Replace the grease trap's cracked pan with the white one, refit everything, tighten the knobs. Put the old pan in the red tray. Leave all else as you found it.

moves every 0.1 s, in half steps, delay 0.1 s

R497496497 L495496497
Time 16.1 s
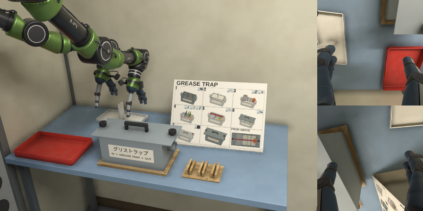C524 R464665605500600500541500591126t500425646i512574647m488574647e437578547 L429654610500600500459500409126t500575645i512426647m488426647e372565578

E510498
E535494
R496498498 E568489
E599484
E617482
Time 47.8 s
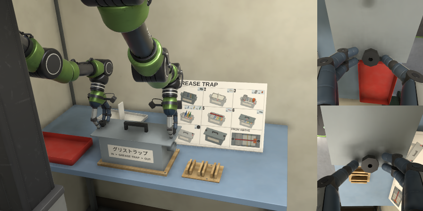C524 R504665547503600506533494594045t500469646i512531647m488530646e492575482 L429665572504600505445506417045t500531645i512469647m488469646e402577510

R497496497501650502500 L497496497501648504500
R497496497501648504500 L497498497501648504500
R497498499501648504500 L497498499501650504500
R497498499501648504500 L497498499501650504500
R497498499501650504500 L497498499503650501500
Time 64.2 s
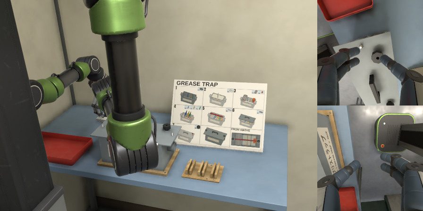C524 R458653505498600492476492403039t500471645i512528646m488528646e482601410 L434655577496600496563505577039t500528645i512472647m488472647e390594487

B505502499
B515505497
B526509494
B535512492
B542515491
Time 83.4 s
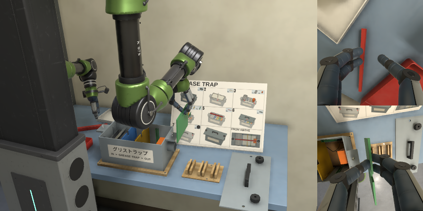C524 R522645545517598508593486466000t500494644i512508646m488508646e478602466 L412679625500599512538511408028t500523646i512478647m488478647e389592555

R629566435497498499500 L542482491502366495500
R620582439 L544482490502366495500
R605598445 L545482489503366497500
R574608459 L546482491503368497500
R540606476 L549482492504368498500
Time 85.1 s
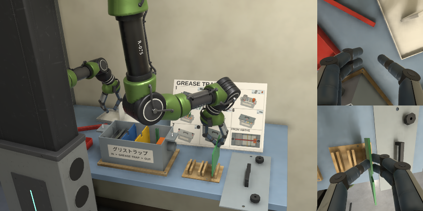C524 R548672532518598506593485467000t500494644i512508646m488508646e485602473 L431673622486599502584511553028t500523646i512478647m488478647e389599534

hold
hold
hold
R497500497502500499500
R497504497
R497516497 L497498499
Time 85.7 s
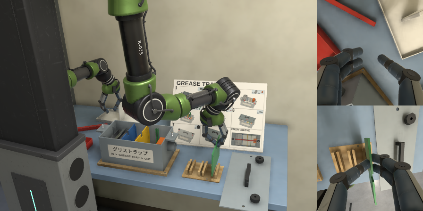C524 R547672532518598507593485467000t500494644i512508646m488508646e484602472 L431673622486599502584511553028t500523646i512478647m488478647e389599534

R497530497502500499500
R499542498
R501544497503500501500
R511532495506500515500
R520518491509500526500
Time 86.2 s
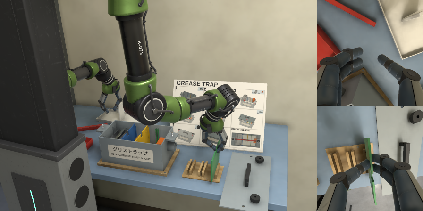C524 R547680532516598508594487467000t500494644i512508646m488508646e486602474 L430673622486599502584511553028t500523646i512478647m488478647e389599534

R521504493509500525500
hold
R503500497
hold
hold
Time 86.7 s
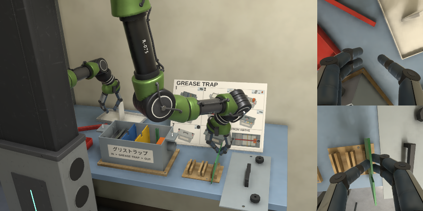C524 R550681531506599512594499467000t500494644i512508646m488508646e492601476 L430673622486599502584511553028t500523646i512478647m488478647e389599534

Rt500522487i500479489m500478488
R497498499t500508496i500493497m500492497
Rt500499500i500501500m500501500
Rt500498500i500502500m500502500
R499498498t500498500i500503500m500503500
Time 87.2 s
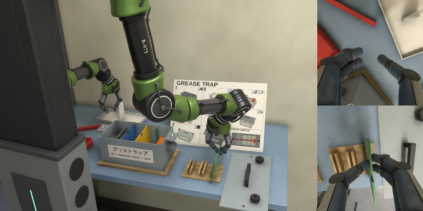C524 R550681531506599512594499467002t500491645i512510646m488510647e492601476 L430673622486599502584511553028t500523646i512478647m488478647e389599534

R500492500t500497500i500504500m500504500
R494464501t500489500i500509500m500509500
R481432506i500507500
R448414521499500498500t500493501i500505500
R411412537498500496500
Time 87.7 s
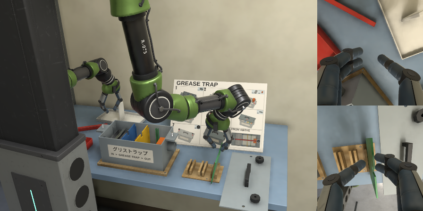C524 R548674532506599512594498467019t500481645i512517646m488518647e490601476 L430673622486599502584511553028t500523646i512478647m488478647e389599534

R381424548498500496500
R363436556500500496500
R355450559499500494500
R353460562499500494500
R350472561499500494500
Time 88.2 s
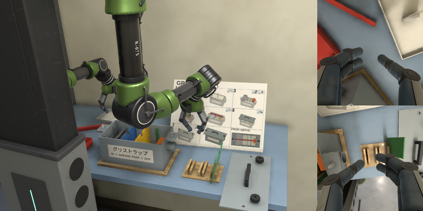C524 R521659544511599510594493467022t500480646i512519646m488519647e477601465 L430673622486599502584511553028t500523646i512478647m488478647e389599534

R348480562500500496500
R348490562500500496500
R349498564500498496500
R351512563500498496500
R355526559
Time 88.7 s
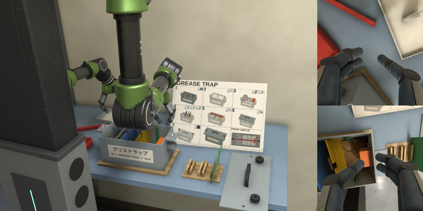C524 R491658557516598509594488467022t500480646i512519646m488519647e480601462 L430673622486599502584511553028t500523646i512478647m488478647e389599534

R383546547501500497500
R416558532
R453548518
hold
hold
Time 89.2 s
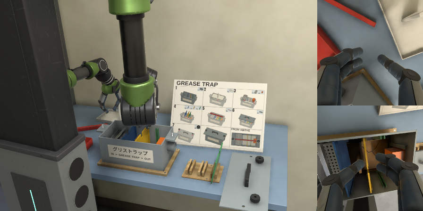C524 R475666564518598509593486467022t500480646i512519646m488519647e482602467 L430673622486599502584511553028t500523646i512478647m488478647e389599534

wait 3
R499500498
hold
R499502498
hold
R501500497
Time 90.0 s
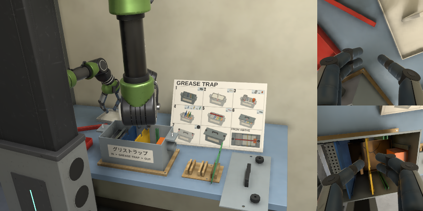C524 R474667564517598509594487467022t500480646i512519646m488519647e482602467 L430673622486599501584511553028t500523646i512478647m488478647e389599534

hold
hold
R499516498t500506500i500495500m500494500
R497530499
R497540499t500506500
R499536498t500506500i500495500m500494500
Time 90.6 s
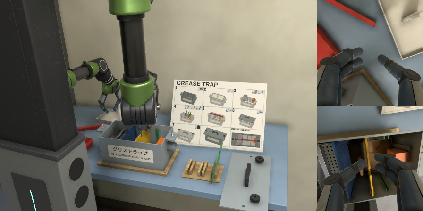C524 R474670564517598509594487467013t500485646i512515647m488515647e482602468 L430673622486599502584511553028t500523646i512478647m488478647e389599534

R499524498500500500500t500506500i500495500m500494500
R500512496t500506500i500495500m500494500
Rt500506500i500495500m500494500
Rt500501499i500495500m500499499
Rt500507496i500496498m500494497
